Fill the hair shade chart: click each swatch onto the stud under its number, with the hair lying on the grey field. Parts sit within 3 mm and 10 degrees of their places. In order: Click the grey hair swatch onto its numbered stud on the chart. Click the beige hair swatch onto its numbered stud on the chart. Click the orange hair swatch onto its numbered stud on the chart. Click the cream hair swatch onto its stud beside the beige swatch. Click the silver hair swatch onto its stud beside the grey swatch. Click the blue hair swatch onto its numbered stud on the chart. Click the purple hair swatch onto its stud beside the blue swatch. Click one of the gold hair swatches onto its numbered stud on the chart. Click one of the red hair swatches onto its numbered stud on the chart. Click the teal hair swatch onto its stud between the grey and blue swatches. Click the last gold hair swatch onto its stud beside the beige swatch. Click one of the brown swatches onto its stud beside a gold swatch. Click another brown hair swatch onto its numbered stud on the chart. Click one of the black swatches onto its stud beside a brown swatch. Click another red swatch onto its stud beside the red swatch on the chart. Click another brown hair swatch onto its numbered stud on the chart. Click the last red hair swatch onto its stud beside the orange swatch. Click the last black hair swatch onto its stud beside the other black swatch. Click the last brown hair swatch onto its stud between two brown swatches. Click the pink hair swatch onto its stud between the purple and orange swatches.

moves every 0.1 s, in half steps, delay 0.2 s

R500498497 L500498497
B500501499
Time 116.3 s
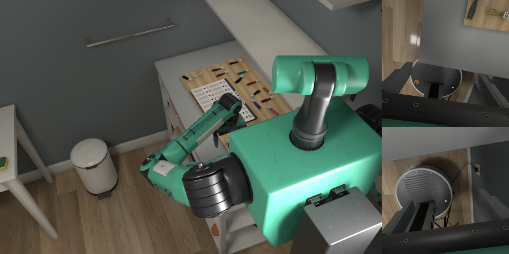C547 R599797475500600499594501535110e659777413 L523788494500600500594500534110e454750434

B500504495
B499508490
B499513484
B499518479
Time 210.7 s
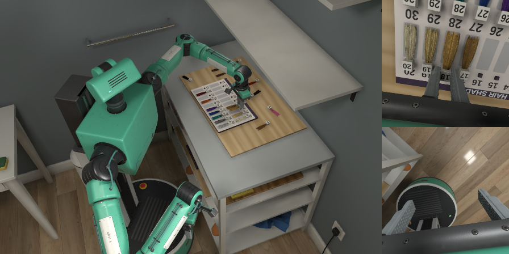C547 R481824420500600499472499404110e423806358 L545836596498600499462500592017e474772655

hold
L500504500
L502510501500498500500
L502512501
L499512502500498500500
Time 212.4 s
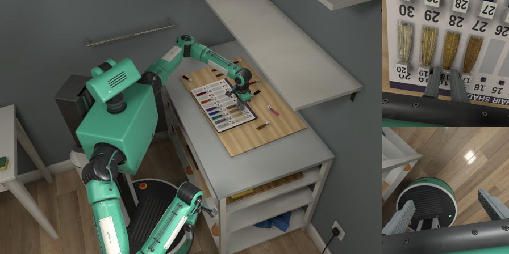C547 R481824420500600499472499404110e423806358 L545841596497600499460500592017e475773655

hold
hold
L498490499500500500510
L498490499501500498508
hold
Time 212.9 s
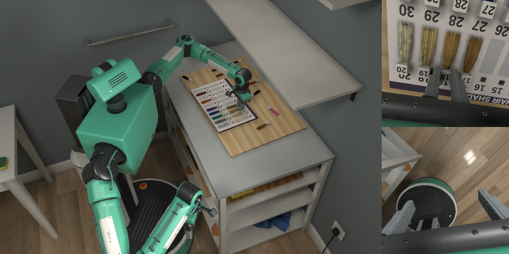C547 R481824420500600499472499404110e423806358 L545840596497600499460500592019e475773655

hold
L497494500
L497484500
L505474494e507496498
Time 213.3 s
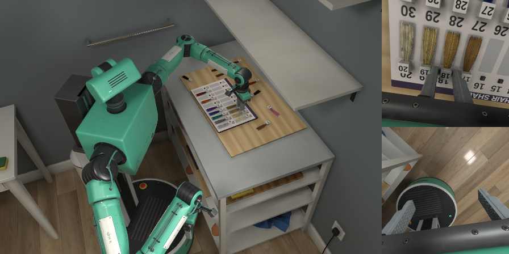C547 R481824420500600499472499404110e423806358 L545839596498600499460500592025e475773655

L517470483498498499500e523500488
L537476466500494500507e546520473
L558488447500492500500
L574498434501492498500
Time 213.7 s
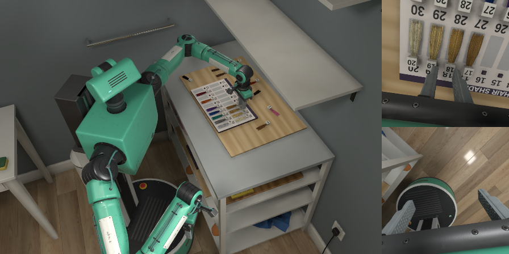C547 R481824420500600499472499404110e423806358 L549834593498600499458500591032e479774653

L582500428503490497500
L583500426501488496500
L578506430500490497500
L565508442500492497500
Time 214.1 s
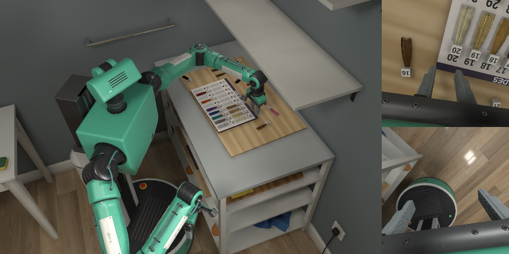C547 R481824420500600499472499404110e423806358 L567834578499600500452500588032e497783639

L545508459501494498500
L525504477501496498500
hold
L500498500
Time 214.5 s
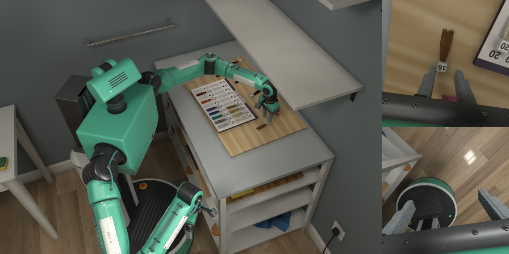C547 R481824420500600499472499404110e423806358 L578836568499600500448500585032e506786628

hold
hold
hold
hold
L497500503
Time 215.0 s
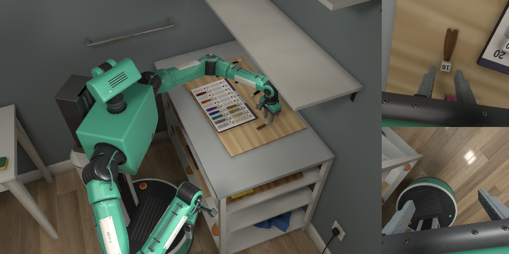C547 R481824420500600499472499404110e423806358 L578836568500600500448500585032e507786628

hold
L497498500
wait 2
L497506497
L497518497
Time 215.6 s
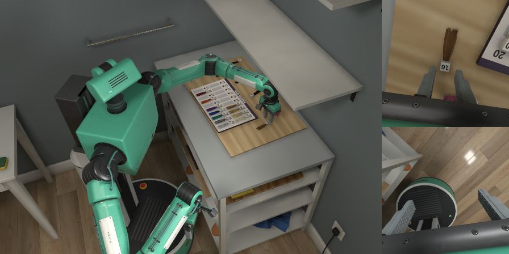C547 R481824420500600499472499404110e423806358 L578836569500600500448500585032e506786628

L497526497e500506497
L497528497e500506497
L498522499e500506497
L498514499498500499468
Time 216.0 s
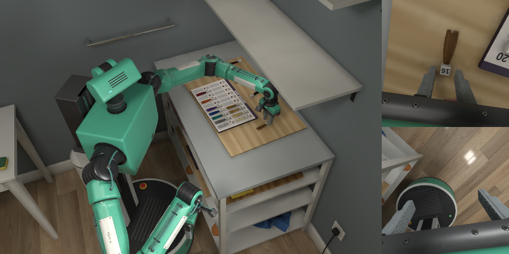C547 R481824420500600499472499404110e423806358 L578841568500600500448500585032e506788628

L497506500
hold
hold
hold
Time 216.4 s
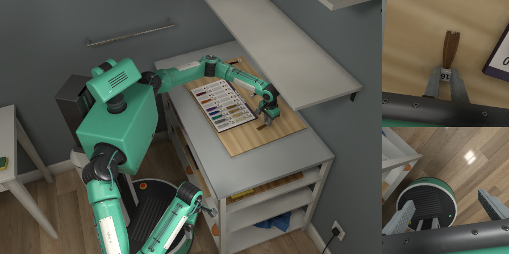C547 R481824420500600499472500404110e423806358 L578844568501600499448501585017e506788628

L500496500
L500492500
L497476500
L496462502
L492454506500502500500
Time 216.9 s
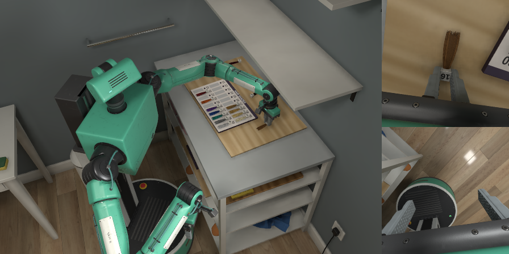C547 R481824420500600499472499404110e423806358 L578842568500600500448501585017e506788628

L486456514
L465470538500504500500
L439482566500506500500
L417492592499510502500
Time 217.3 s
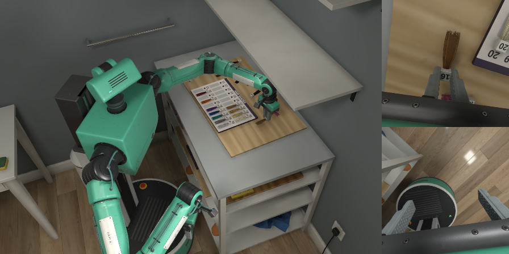C547 R481824420500600499472500404110e423806358 L574834572501600500449500586017e503784633

L403496609500512503500
L398500615500512503500
L399502614500510503500
L412506598499510502500
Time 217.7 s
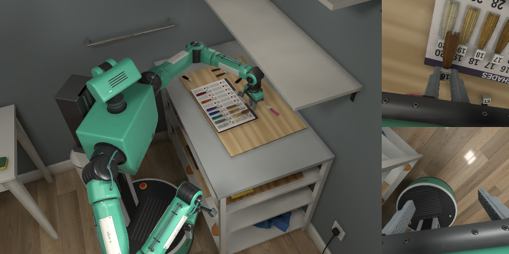C547 R481824420500600499472499404110e423806358 L555833594500600500456500590017e481775652

L429510578499508502500
L453510549500506503500
L477508525
L491504508
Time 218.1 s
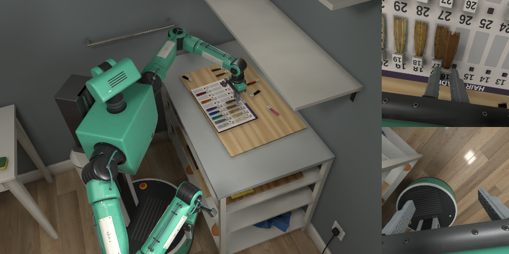C547 R481824420500600499472499404110e423806358 L539835611499600499462501592017e462763660

hold
hold
hold
hold
hold
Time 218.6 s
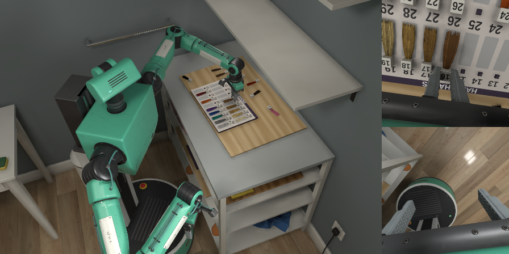C547 R481824420500600499472499404110e423806358 L538836612498600499462500593017e461762661

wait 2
L498504499
L500512497500498500500
L500514500
L500514500
L498516499
L497518500
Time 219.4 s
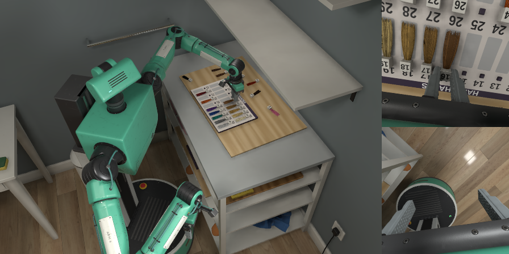C547 R481824420500600499472499404110e423806358 L539838612498600499461500592017e462763660

L498524499
L498528499
L498528499
L498528499500500500500
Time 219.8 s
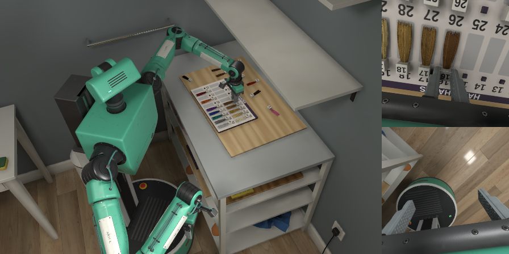C547 R481824420500600499472500404110e423806358 L538841612498600499461500592017e463763660

L498518499
L498506499
L498500499
L498494499
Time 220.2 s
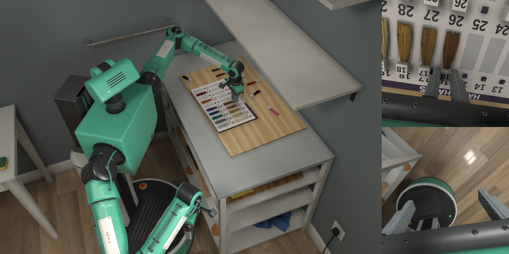C547 R481824420500600499472500404110e423806358 L538841612498600499461500592017e463763660

L498492499
hold
hold
L500492497500500500510
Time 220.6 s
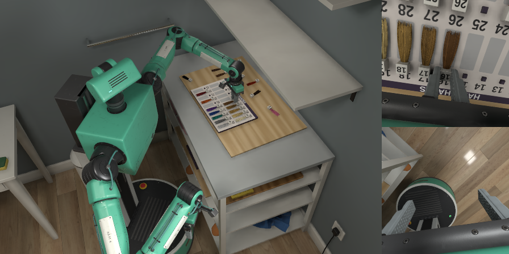C547 R481824420500600499472499404110e423806358 L538841612498600499461500592017e462763660

L500492497500500500508
hold
hold
L497494500
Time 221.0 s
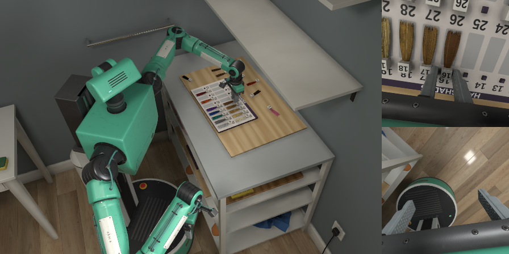C547 R481824420500600499472499404110e423806358 L539840612498600499461500592025e462763660

L497482500
L506472502501498498500
L519470508501492498500
L541478516498482499507
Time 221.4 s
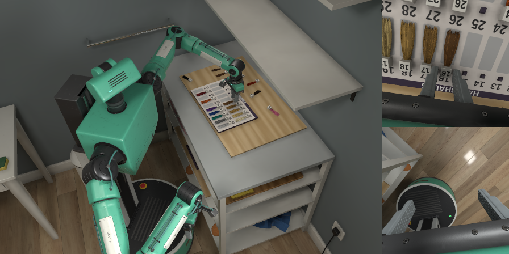C547 R481824420500600499472499404110e423806358 L539837612498600499461500592025e462763660

L563490524498474499500
L579500530501470498500
L581506531503468497500
L571508528503472497500e548528477
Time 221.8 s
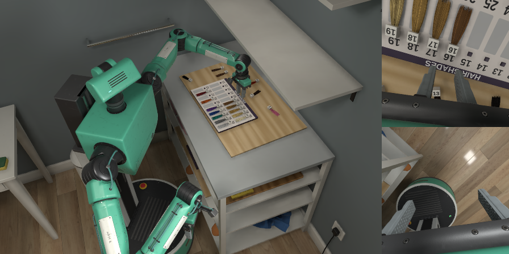C547 R481824420500600499472499404110e423806358 L552834618499600499445501584032e469768658

L553506521501480498500
L531502513501488498500
L512500505501494498500
L500498500
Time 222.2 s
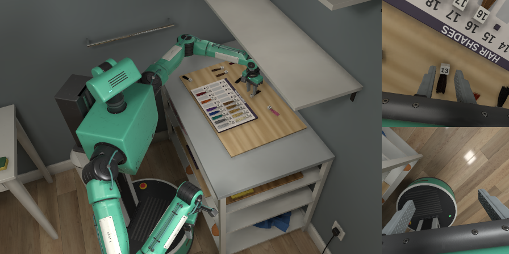C547 R481824420500600499472499404110e423806358 L564836622500600500433500574032e477773654

hold
hold
L496506499
L496516499500502500500
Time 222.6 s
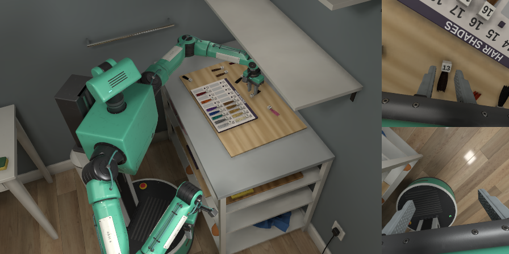C547 R481824420500600499472499404110e423806358 L565836623500600500432500574032e477773654

L496526499
L496530499
L496524499
L498514499500500500468
